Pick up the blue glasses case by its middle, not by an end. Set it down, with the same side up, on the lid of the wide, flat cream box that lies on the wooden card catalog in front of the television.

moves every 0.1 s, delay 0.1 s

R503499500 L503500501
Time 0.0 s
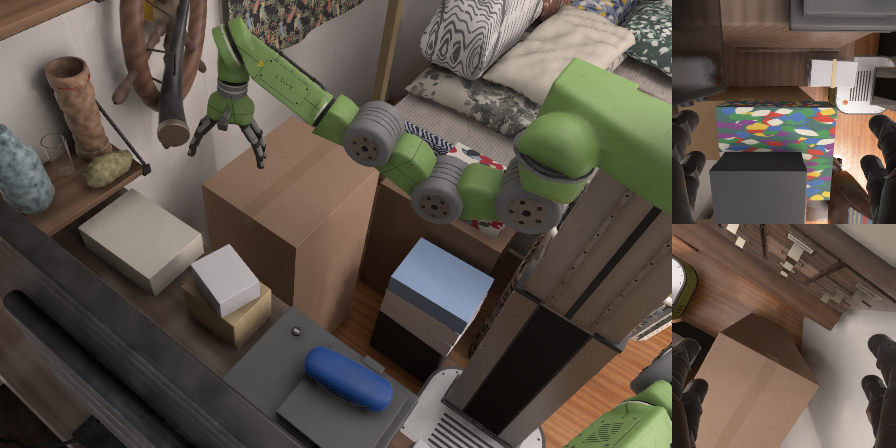C550 R462711470490599487401491507126t518426647i518574647m482574647r482426647e537672448 L555682282492599507561500579126t518574647i518426647m482426647r482574647e621648316

R502497494501499501500
R502493486501497502500e499506492
R502488473503494503500e501508484
R501483459505492505500
R501480451507489507500
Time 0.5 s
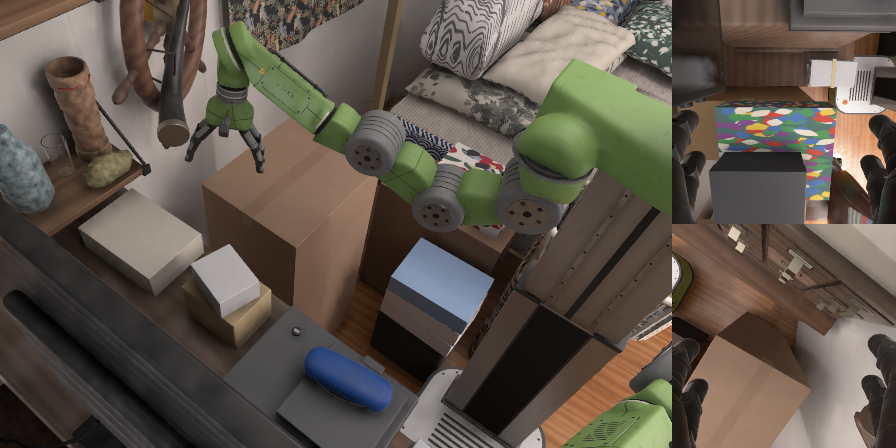C550 R462708461487599490401487500126t518426647i518574647m482574647r482426647e538675444 L555682282492599507561499579126t518574647i518426647m482426647r482574647e621648316

R503479449508488508500
R504481449508487508500
R505482451507486508500e511504470
R506484453507485507500
R507486452507485507500
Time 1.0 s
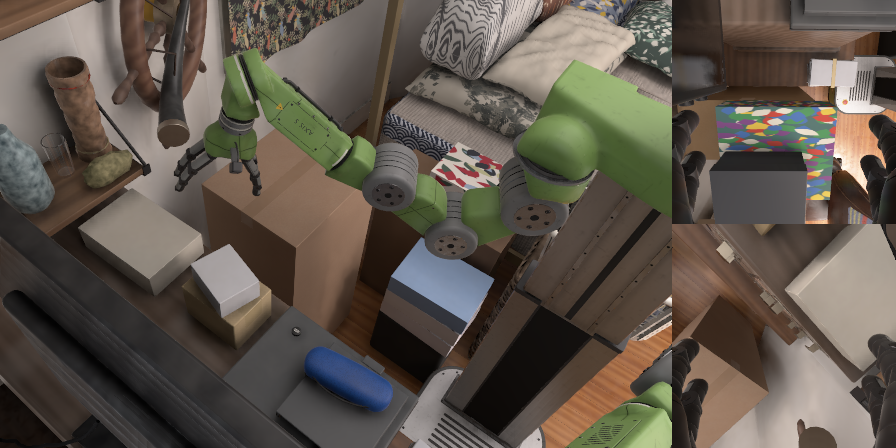C550 R463698433472596499407473474126t518426647i518574647m482574647r482426647e545679427 L555682281492599507561499579126t518574647i518426647m482426647r482574647e621647316

R509487451505484505500
R511488450504483503500
R512489450503483501500
R514491450503483500500
R517493451505483501500
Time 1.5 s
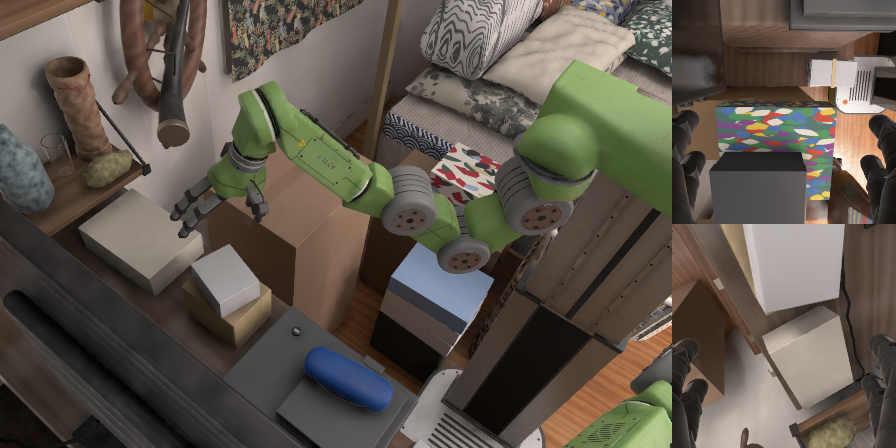C550 R468691406466594498423471444126t518426647i518574647m482574647r482426647e551679414 L555682282492599507561499579126t518574647i518426647m482426647r482574647e621647316

R519495453507483502500
R521497455507483502500
R523499456508484503500
R525502457509485504500
R527503458509485505500
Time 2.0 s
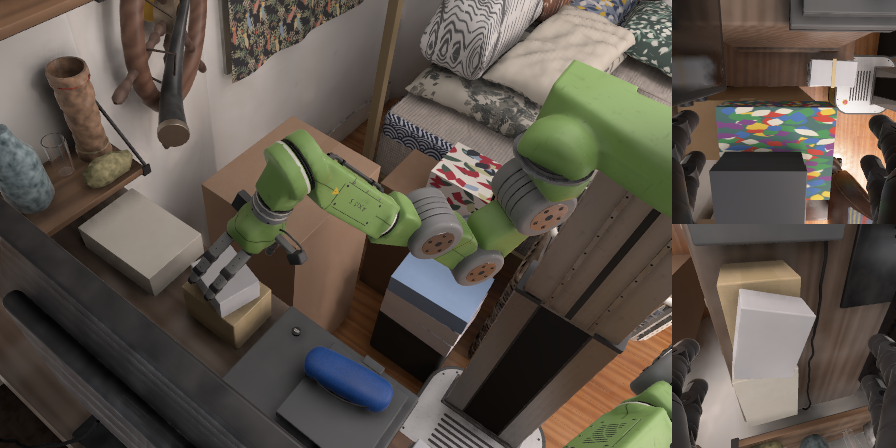C550 R480690378460592501448478417126t518426647i518574647m482574647r482426647e561681400 L555682282492599507561499579126t518574647i518426647m482426647r482574647e621647316

R530505459509486506500
R532507461509487507500
R536509462509487507500
R539511465509487507500
R541513468509487507500
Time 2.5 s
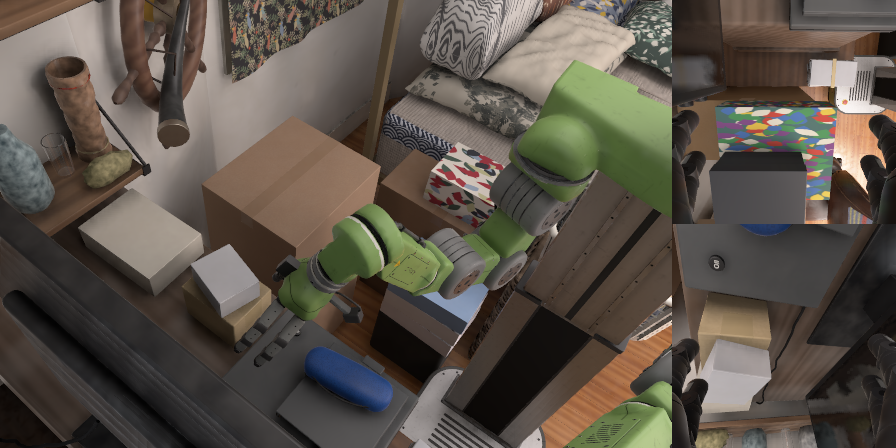C550 R498695357447585504474489404126t518426647i518574647m482574647r482426647e573696389 L555682282492599507561499579126t518574647i518426647m482426647r482574647e621647317

R543515472508488506500
R544516477507490505500
R542516483505492504500
R533513489504494503500
R522510494502496501500
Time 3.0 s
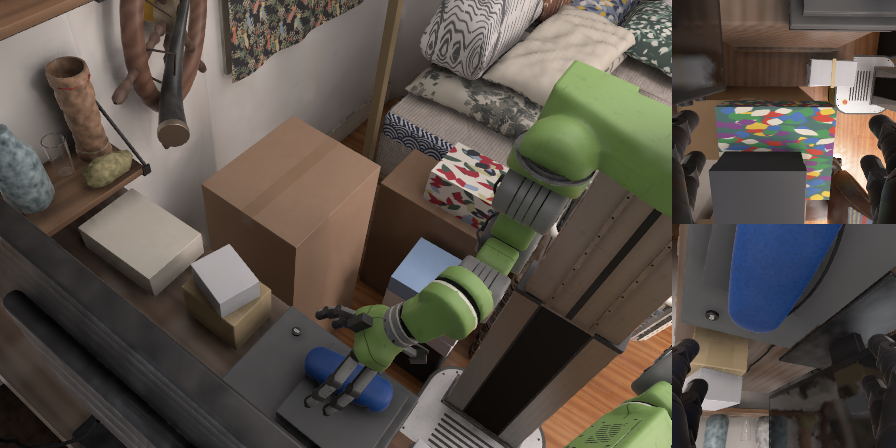C550 R518702346438579503492498400126t518426647i518574647m482574647r482426647e586708388 L555682282492599507561499579126t518574647i518426647m482426647r482574647e621647317

R511506497501498500500
hold
R501500500
hold
L503499501
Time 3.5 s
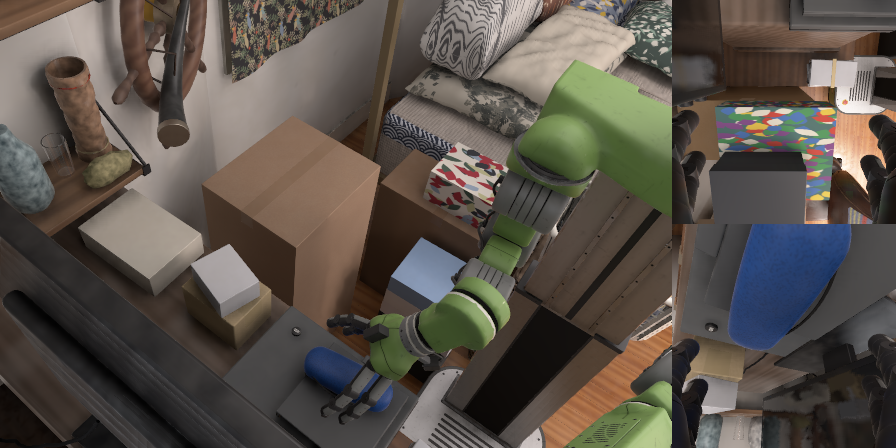C550 R522704345438578503495499400126t518426647i518574647m482574647r482426647e590711389 L555682282492599507561499579126t518574647i518426647m482426647r482574647e621648316

hold
hold
R504498501
hold
hold
R502499501
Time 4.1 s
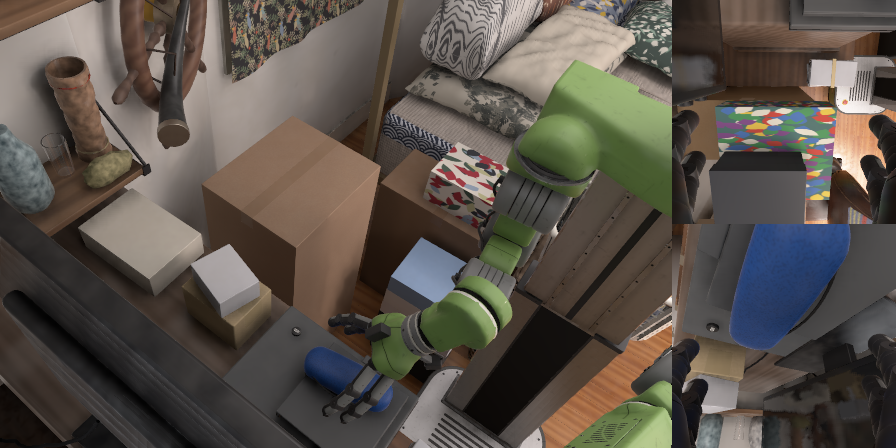C550 R523704345438578503495499400126t518426647i518574647m482574647r482426647e590711389 L555682282492599507561499579126t518574647i518426647m482426647r482574647e621647316

hold
R502500501t500502500i500499500m500499500r500501500
R505506502500500499500t500505500i500495500m500495500r500505500
R508514503500500498500
R510522504500501495500t500504500i500496500m500496500r500504500
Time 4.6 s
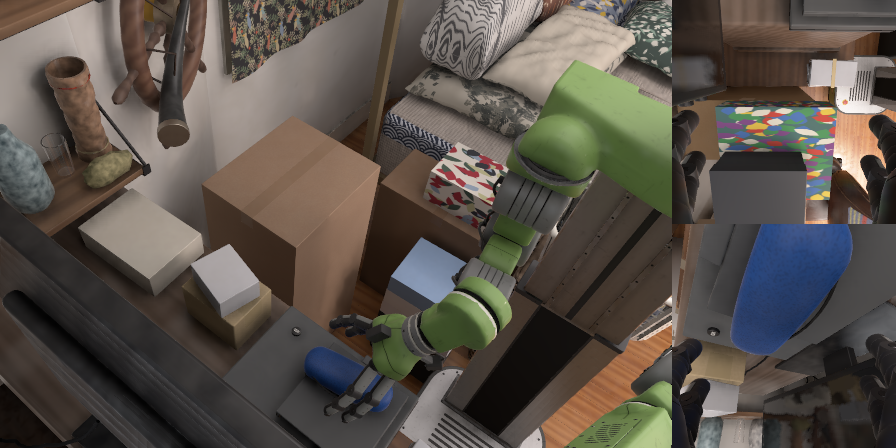C550 R524707346439579503495499400123t518430647i518569647m482569647r482431647e591712390 L555682282492599507561499579126t518574647i518426647m482426647r482574647e621647316

R511527504500501492500t500501500i500499500m500499500r500501500
R509523503500501493500t500504501i500493502m500493502r500507502
R506515502500501496500t500502500i500498500m500498500r500502500
R503507501500500498500t500503501i500495501m500495501r500505501
R502502501500500499500t500499500i500503499m500503499r500497499
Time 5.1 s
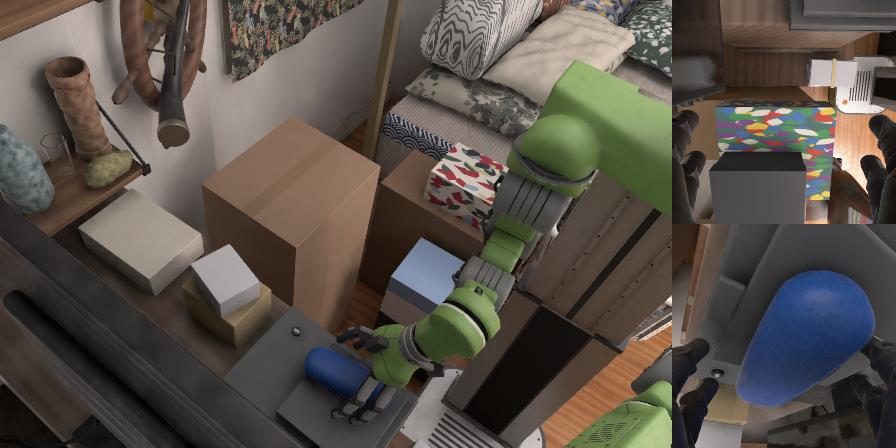C550 R527718347447584504493500400114t518434647i518565648m482565648r482435648e592715393 L555682282492599507561499579126t518574647i518426647m482426647r482574647e621647316

Rt500501500i500498500m500498500r500502500
Rt500499499i500502499m500502499r500498499
Rt500501499
Rt500505499i500498499m500498499r500502499
hold
Ri500496500m500496500r500504500
Rt500503500i500495500m500495500r500505500
Ri500495500m500495500r500505500
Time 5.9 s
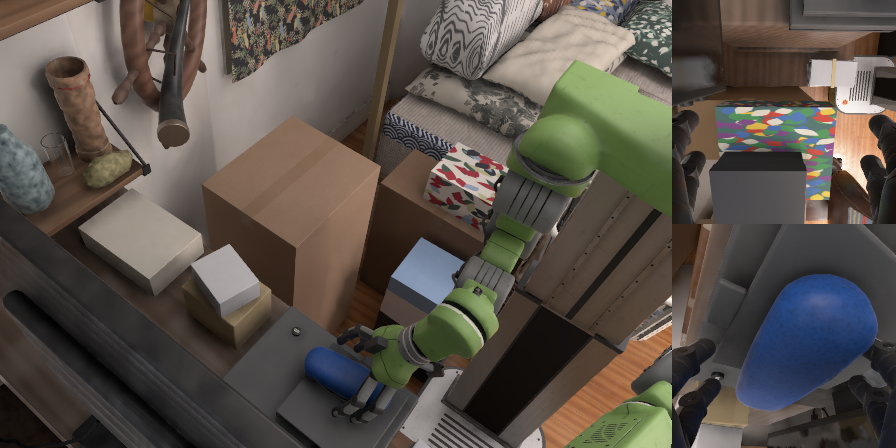C550 R527718347447585504493500400105t518440646i518561647m482561647r482439647e592716394 L555682282492599507561499579126t518574647i518426647m482426647r482574647e621647316

hold
Rt500502500i500495500m500495500r500505500
Rt500502500i500495500m500495500r500505500
Rt500503500i500495500m500495500r500505500
Rt500503500i500495500m500495500r500505500
Rt500504500i500495500m500495500r500505500
Rt500504500i500495500m500495500r500505500
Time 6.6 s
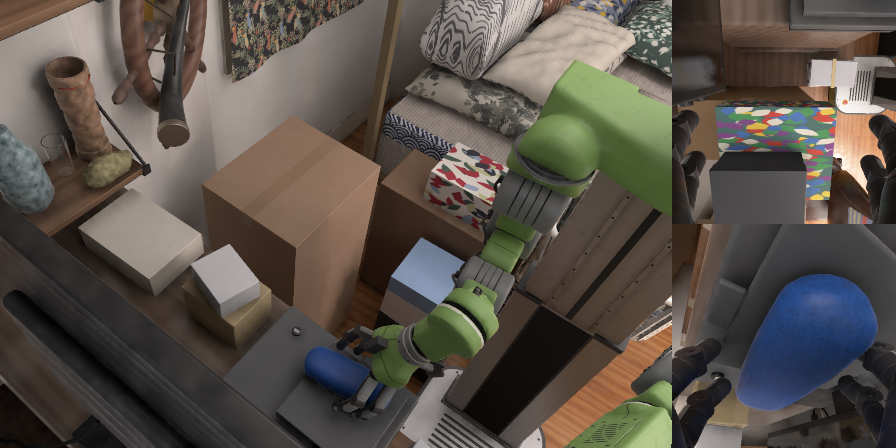C550 R527718347447585504493500400092t518444646i518553647m482553647r482447647e592716394 L555682282492599507561499579126t518574647i518426647m482426647r482574647e621647316

Rt500504500i500495500m500495500r500505500
Rt500504500i500495500m500495500r500505500
Rt500504500i500495500m500495500r500505500
Rt500504500i500495500m500495500r500505500
Rt500504500i500495500m500495500r500505500
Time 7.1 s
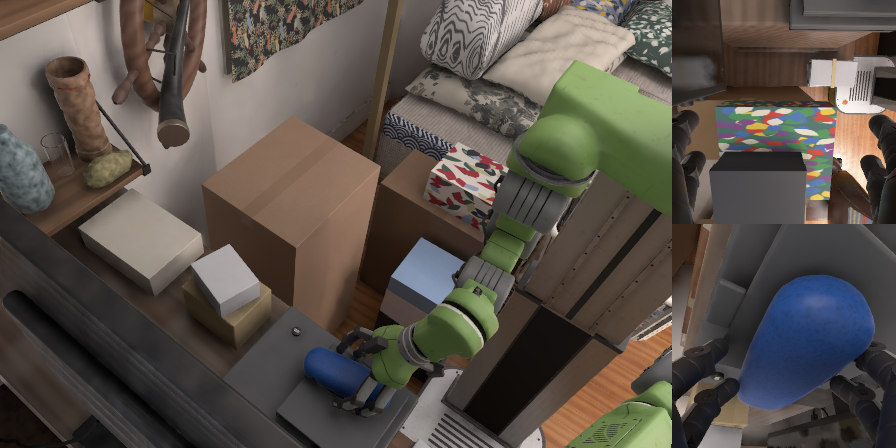C550 R527718347447585504493500400080t518450646i518546647m482546647r482454647e592716394 L555682282492599507561499579126t518574647i518426647m482426647r482574647e621647316

Rt500504500i500499500m500495500r500501500
Rt500504500i500501500m500499500
Rt500504500i500501500m500501500
Rt500505500m500501500
Rt500505500
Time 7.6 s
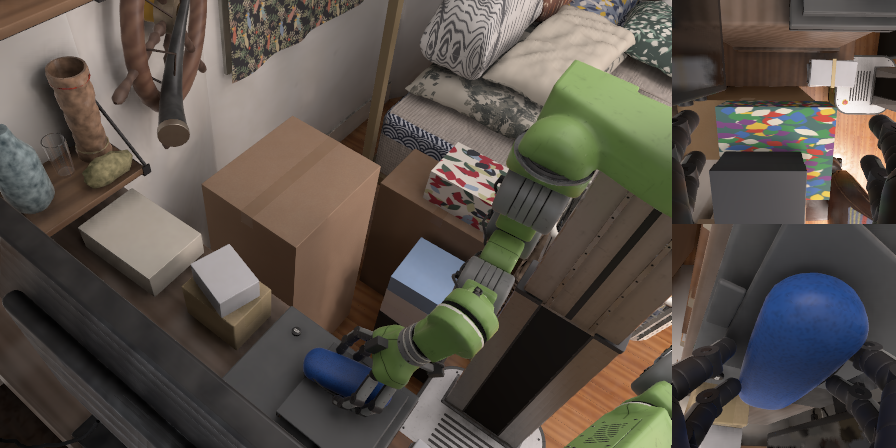C550 R527718347447585504493500400071t518457646i518544647m482543647r482455647e592715394 L555682282492599507561499579126t518574647i518426647m482426647r482574647e621647316

Rt500505500
Rt500505500
Rt500505500
Rt500505500
Rt500505500
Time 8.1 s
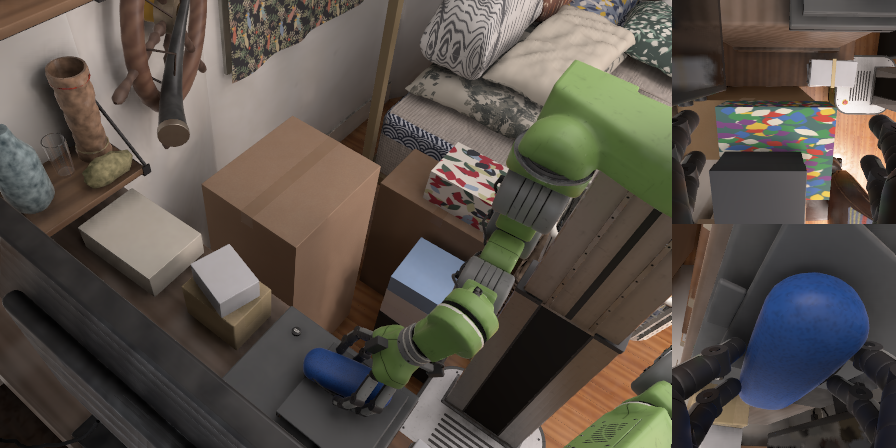C550 R527718347447585504493500400064t518464646i518544647m482544647r482455647e592715394 L555682282492599507561499579126t518574647i518426647m482426647r482574647e621647316

Rt500501500i500497500m500497500r500503500
Rt500505499i500490499m500490499r500510499
Rt500509498i500483498m500482498r500516498
Rt500512498i500481498m500481498r500518498
Ri500484498r500516498
R502498500500500502500m500486499r500514499
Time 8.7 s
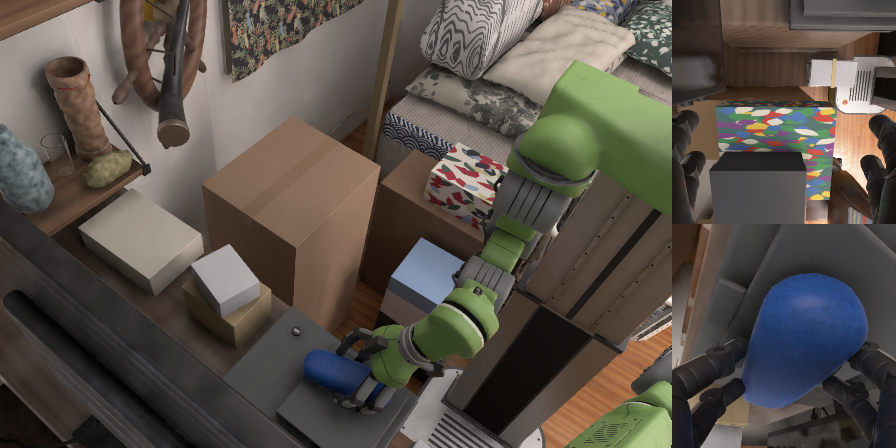C550 R527718347447585504493500400058t518467646i518540646m482539646r482460646e592715394 L555682282492599507561499579126t518574647i518426647m482426647r482574647e621647316

R502496500500500504500t500511497
R498488500499500505500t500511497m500492499r500511499
R493477499499500506500
R486473498m500490498r500506499
R480475497
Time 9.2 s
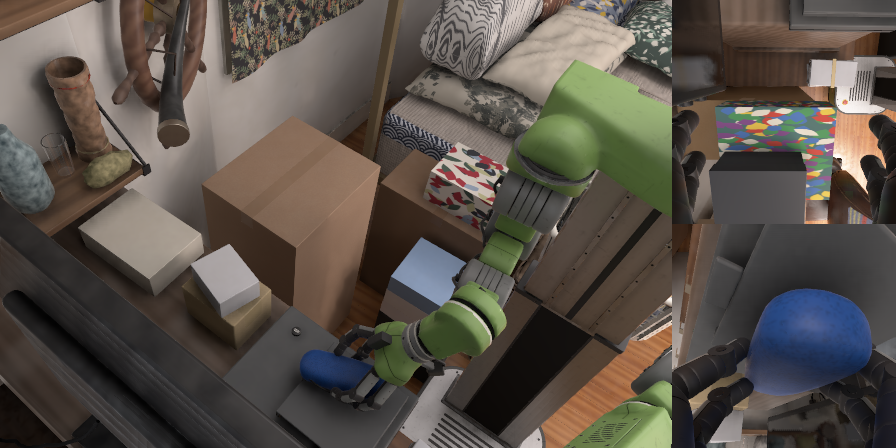C550 R525712347441580503493499400054t519468646i518538646m482536647r482466646e592716392 L555682282492599507561499579126t518574647i518426647m482426647r482574647e621647316

R480481498
R485488499500499499500
R492493500
R499496501500500500500
hold
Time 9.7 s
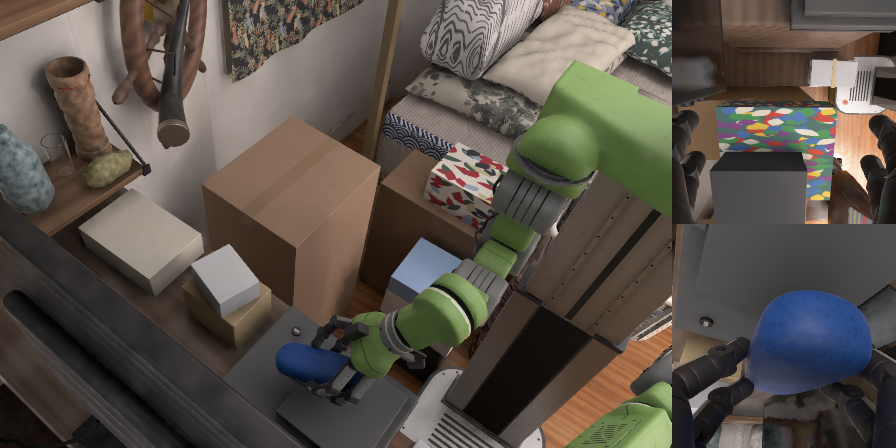C550 R516704345441581503494499400054t519468646i518538646m482536647r482466646e585708387 L555682282492599507561499579126t518574647i518426647m482426647r482574647e621647317

hold
R496494503
R487488507501500500500
R476481513
R467475519501500499500
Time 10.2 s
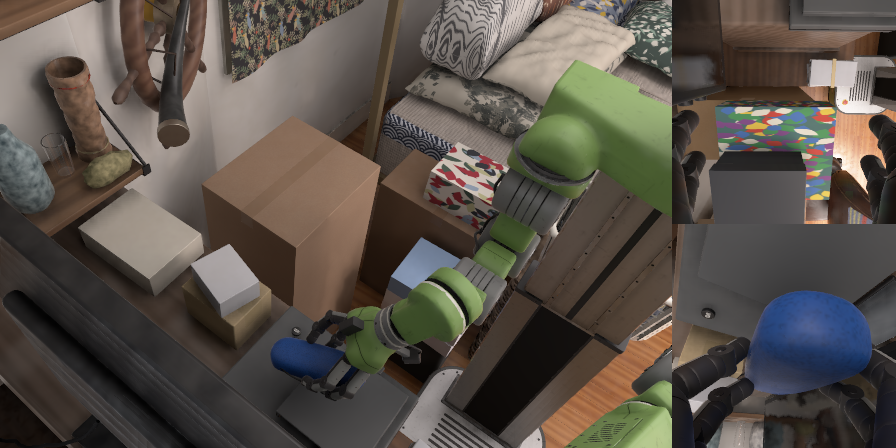C550 R513702347441581504494500400053t519468646i518538646m482536647r482466646e583707386 L555682282492599507561500579126t518574647i518426647m482426647r482574647e621647316

R463475523
R463476525500499500500
R463479527
R463481529500499501500
R463484531e473487510
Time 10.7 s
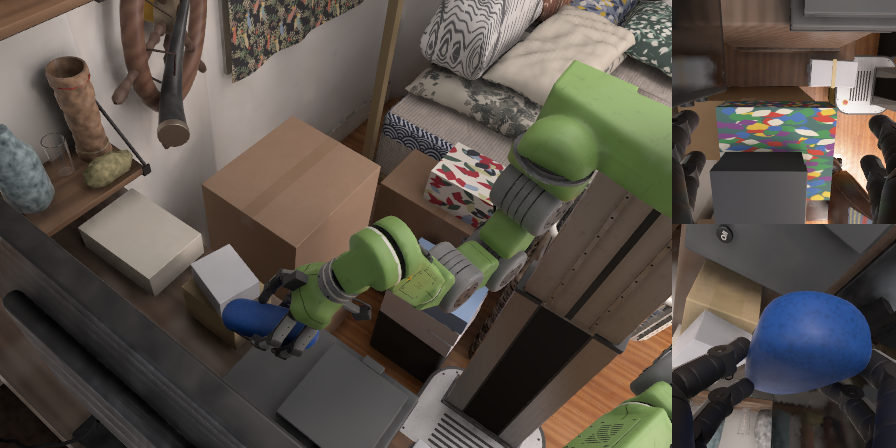C550 R492690358443582504494501400053t519468646i518538646m482536647r482466646e568696387 L555682282492599507561500579126t518574647i518426647m482426647r482574647e621647317

R463486531500498502500
R463489532499498502500
R463492534499499502500
R464495535499499503500
R465497535499498503500
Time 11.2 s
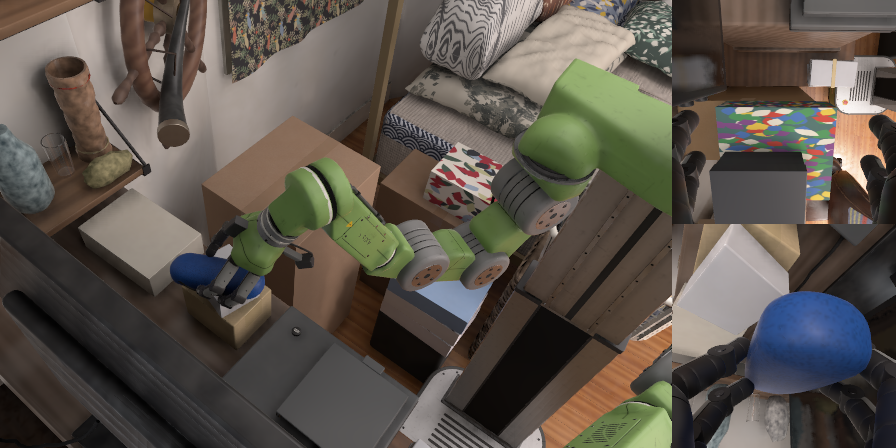C550 R468683377442581502497500400053t519468646i518537646m482536646r482467646e550691396 L555682282492599507561500579126t518574647i518426647m482426647r482574647e621647316

R465498535499498503500
R466499536499499503500
R467502536499499504500
R467505536499499504500
R468509536500499504500
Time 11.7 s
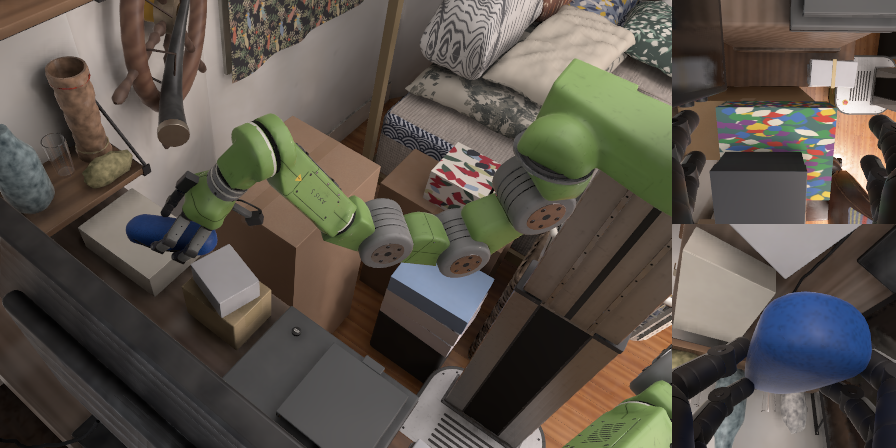C550 R449684394439579499499499400053t519468646i518537646m482536646r482467646e540690404 L555682282492599507561500579126t518574647i518426647m482426647r482574647e621647316

R469513536500499504500
R472520535500499503500
R476527533500499503500
R482535529500500503500
R488539524501500502500i500489499m500489498r500504500
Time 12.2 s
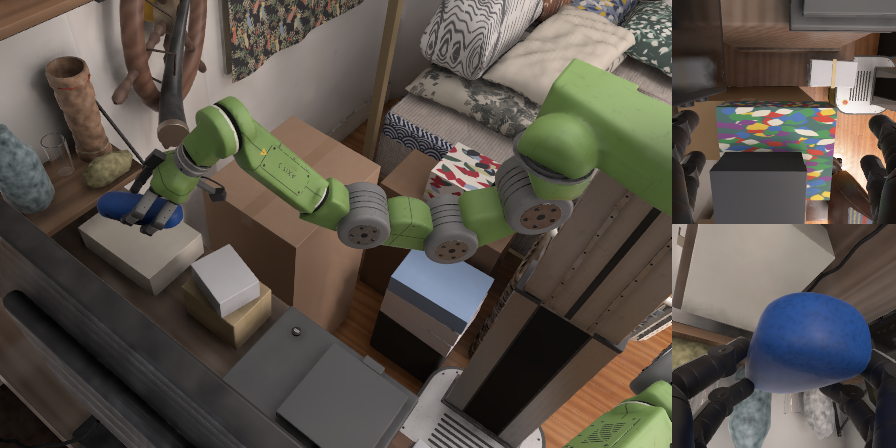C550 R432693412436577498501498400053t519468646i518537646m482536646r482467646e533693416 L555682282492599507561500579126t518574647i518426647m482426647r482574647e621647316

R495539517
R501534510501501501500
R504524506501501501500
R504513503
R503504501
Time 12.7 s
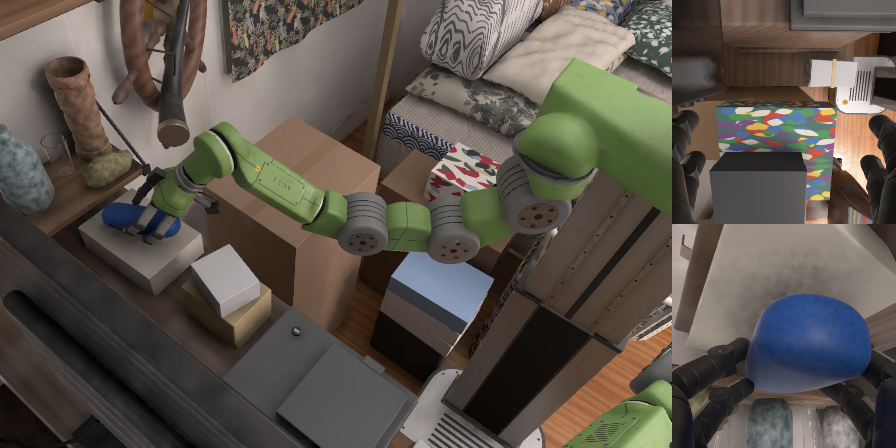C550 R428713421434575499501500400053t519468646i518537646m482536646r482467646e536706420 L555682282492599507561499579126t518574647i518426647m482426647r482574647e621647316

hold
R502499501
hold
hold
R502500500
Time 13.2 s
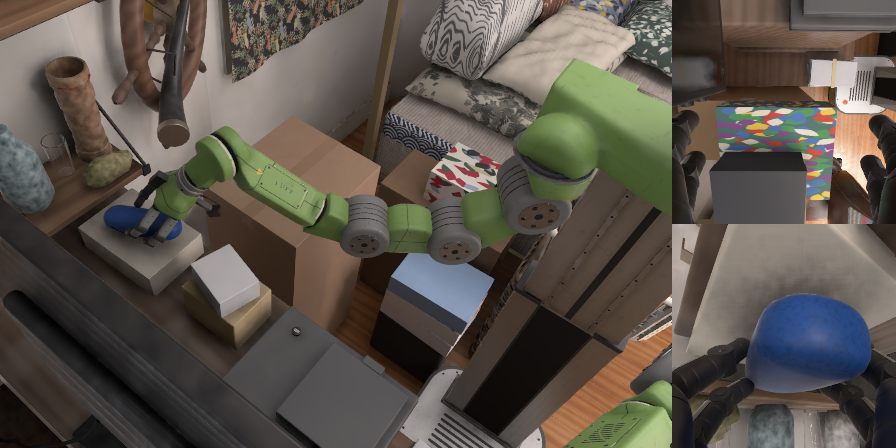C550 R428714421434575500501500400053t519468646i518537646m482536646r482467646e536706420 L555682282492599507561499579126t518574647i518426647m482426647r482574647e621647316

R502503500
R502504500
R502504500
R503503500
R503503500
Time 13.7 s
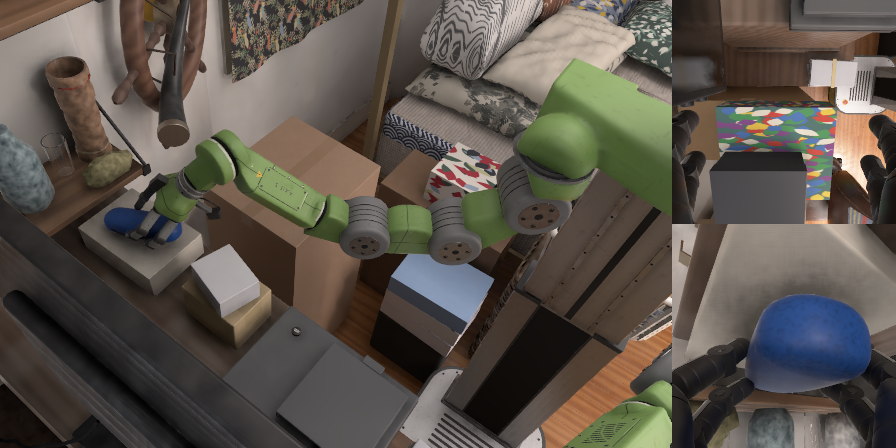C550 R428716421434575500501500400053t519468646i518537646m482536646r482467646e536707420 L555682282492599507561499579126t518574647i518426647m482426647r482574647e621647316

R502503500
R502505500
R502506500
R501506500
R501507500
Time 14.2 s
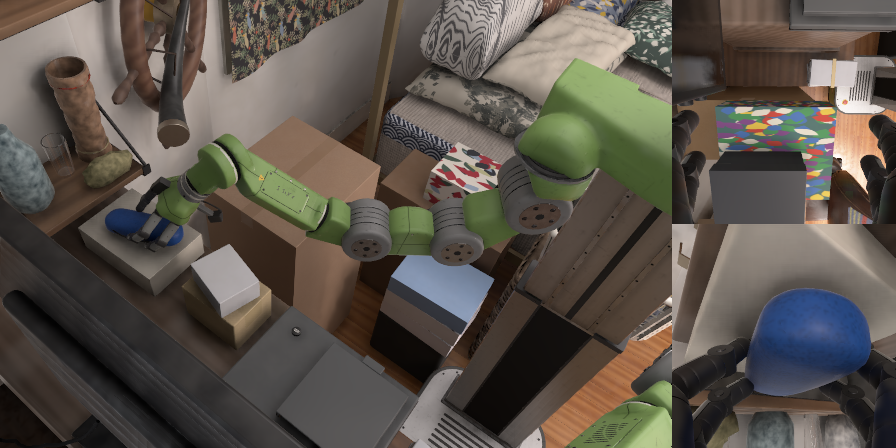C550 R428717421433574500501501400053t519468646i518537647m482537646r482466646e537709420 L555682282492599507561499579126t518574647i518426647m482426647r482574647e621647316

R501499500500500499500
hold
hold
hold
hold
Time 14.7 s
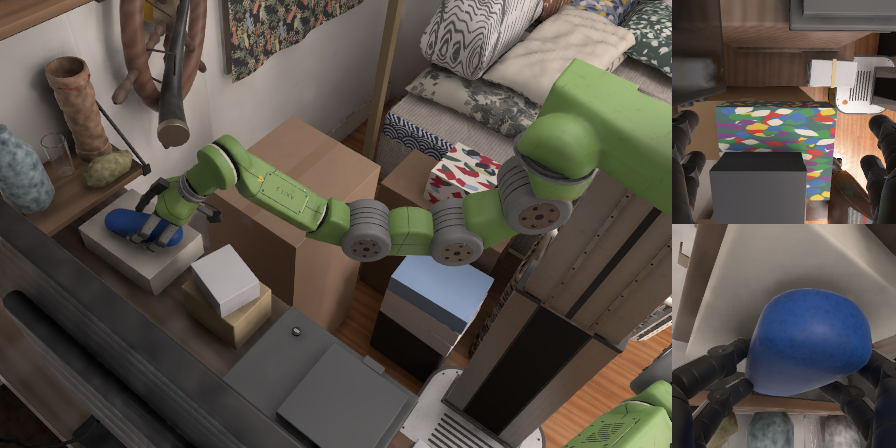C550 R428717421434575500501501400053t519468646i518537647m482537646r482466646e537709419 L555682282492599507561499579126t518574647i518426647m482426647r482574647e621647316

R502499501
Rt500506499i501493499m501493499r501503500
R502499501499500499500t500501500i500499500m500499500r500501500
Rt500499500i500501500m500501500r500499500
Rt500499500i500502500m500502500r500498500
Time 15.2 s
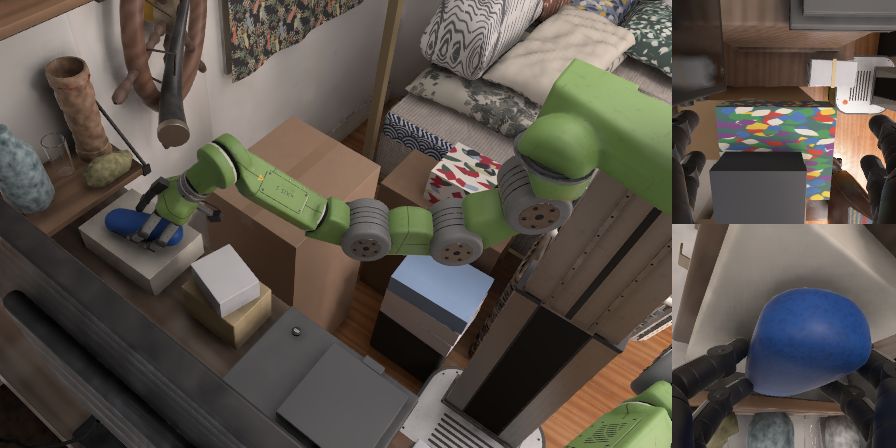C550 R428717421434575500501500400056t519467646i518539647m482537646r482466646e537708420 L555682282492599507561499579126t518574647i518426647m482426647r482574647e621647316

Rt500498500i500502500m500503500r500497500
Rt500497500i500502500m500503500r500497500
Rt500491500i500507500m500508500r500492500
Rt500486500i500513499m500513500r500487500
R502498500t500482500i500517499m500516500r500483500
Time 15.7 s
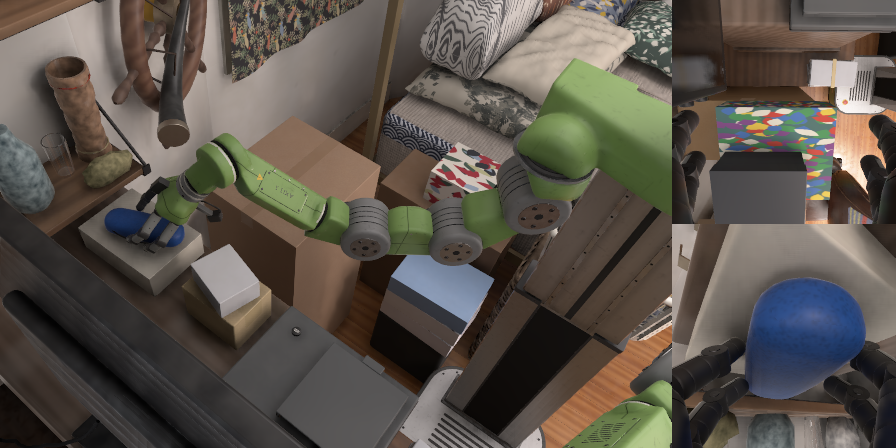C550 R428718421434575500501500400072t519458646i518546647m482545646r482458646e537708420 L555682282492599507561499579126t518574647i518426647m482426647r482574647e621647316

Rt500483500i500516499m500517500r500483500
Rt500488500i500509500m500510500
Ri500503500m500504500
hold
hold
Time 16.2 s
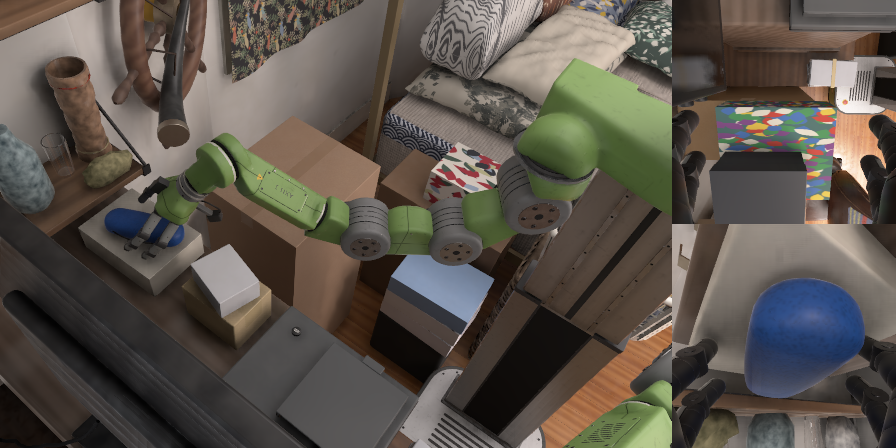C550 R428718421434575500501500400103t519441646i518560646m482560647r482441646e537708420 L555682282492599507561499579126t518574647i518426647m482426647r482574647e621647316

hold
hold
R503497500
R504492500
R507485499
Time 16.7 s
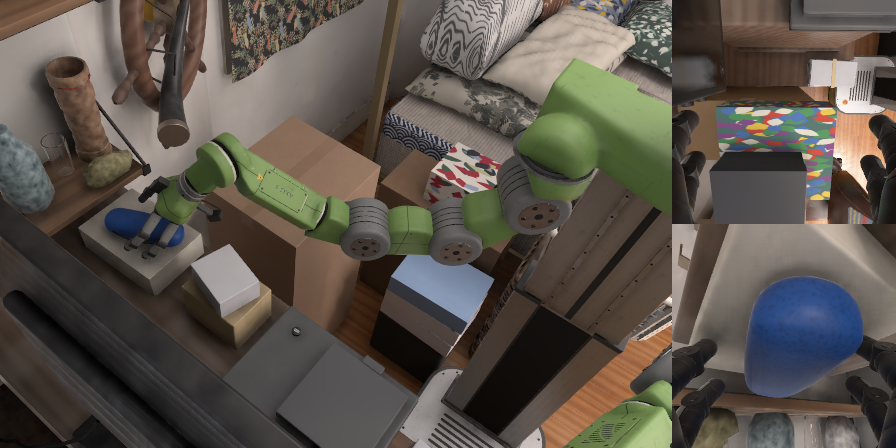C550 R428716421434575500501500400103t519441646i518560646m482559647r482441646e537708420 L555682282492599507561499579126t518574647i518426647m482426647r482574647e621647316

R510475498
R513467497500500498500
R515463497499500495500
R515462496499499494500
R515464497500499494500
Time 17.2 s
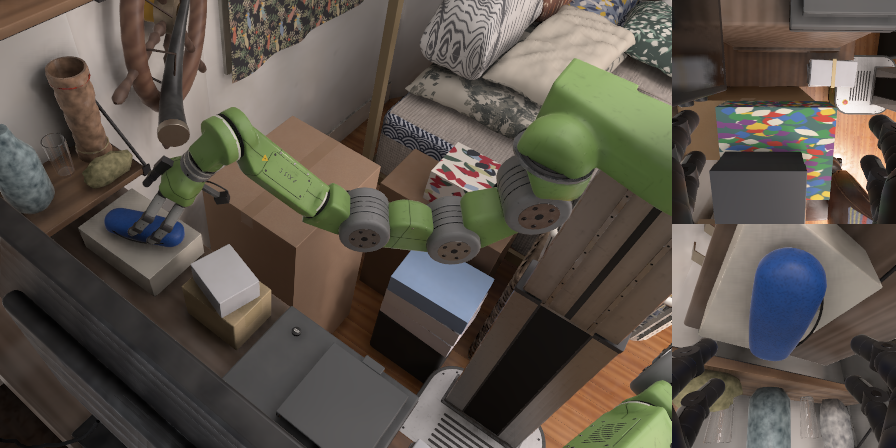C550 R434702420438578499501499400103t519441646i518560646m482559647r482441646e535701419 L555682282492599507561499579126t518574647i518426647m482426647r482574647e621647316

R514469497500500494500
R511478498499500496500
R507487499499500498500
R504494500
hold
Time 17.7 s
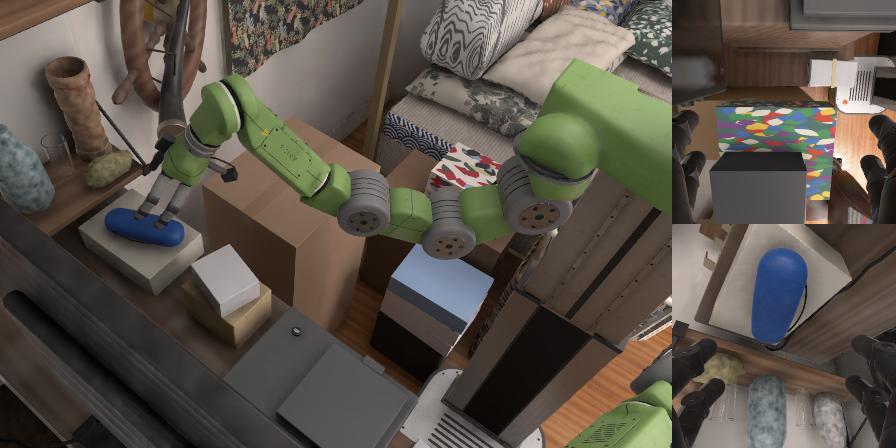C550 R438690419443582498501499400103t519441646i518560646m482559647r482441646e533688419 L555682282492599507561499579126t518574647i518426647m482426647r482574647e621647316

hold
hold
hold
hold
hold
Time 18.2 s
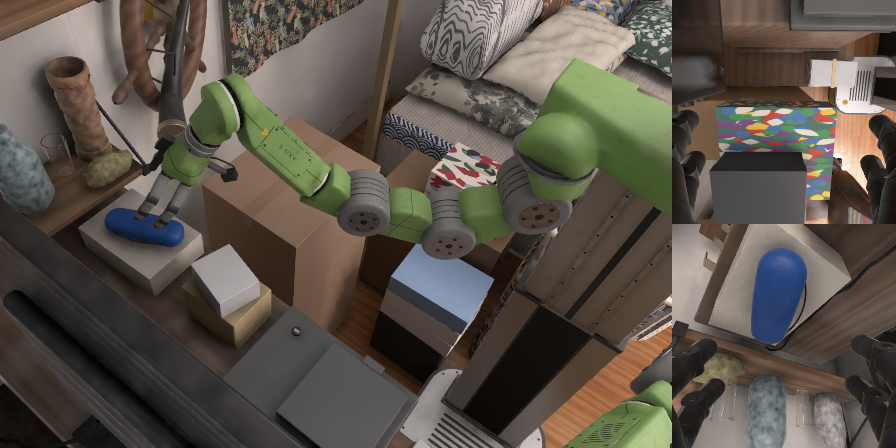C550 R438690419444583498501499400103t519441646i518560646m482559647r482441646e533688419 L555682282492599507561499579126t518574647i518426647m482426647r482574647e621647316

hold
hold
hold
hold
hold
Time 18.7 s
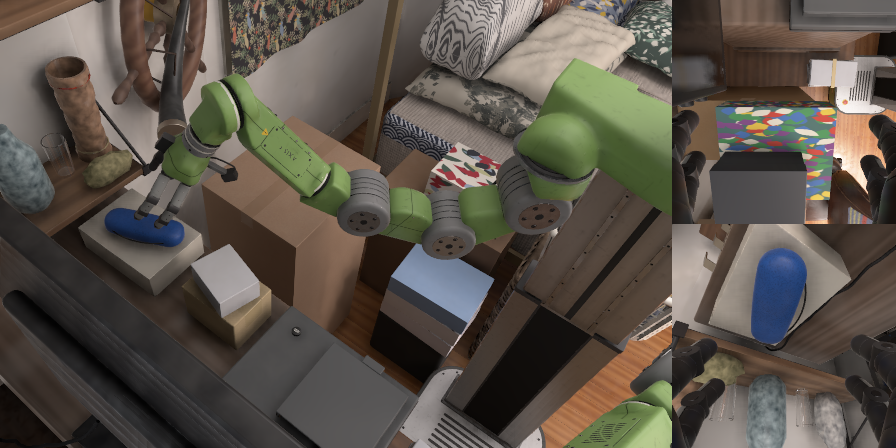C550 R438690419444583498501499400103t519441646i518560646m482559647r482441646e533688419 L555682282492599507561499579126t518574647i518426647m482426647r482574647e621647316

done
